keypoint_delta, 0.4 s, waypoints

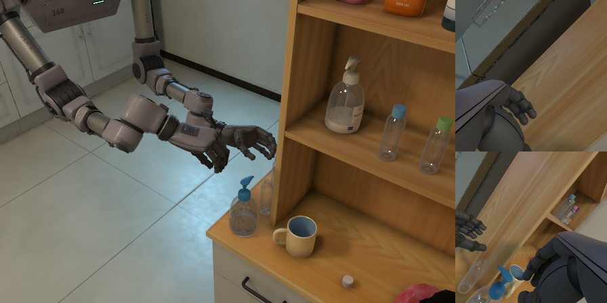R -32 692 817, 36 93 -5, 92 -36 -13, 15, tips 15 32 124, 22 61 125, 5 62 125, -12 62 122, -31 63 109. L 95 746 927, 48 12 -87, -88 4 -48, 52, tips 15 -13 125, 23 -80 125, 5 -80 125, -14 -81 121, -35 -81 110. Base. Camera 1837, 0 63 78, 100 0 0

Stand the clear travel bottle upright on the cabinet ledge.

R500500500496502500505498499t500500500i500500500m500500500r500500500l501500500 L468485557498498499499497499t500500500i500500500m500500500r500500500l500500500 B500500500
